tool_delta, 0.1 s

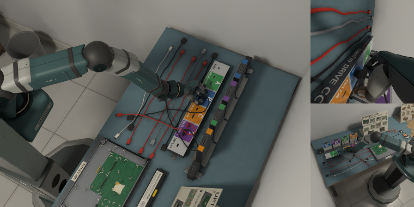R 115 1384 702, 67 62 -41, 50 3 86, 7, tips 16 31 106, 18 63 107, 6 45 63. Base. Camera 1431, -7 89 45, 100 7 0

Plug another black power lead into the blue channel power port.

R503498503501499497493t504523488i505479488m500500500 B500500500
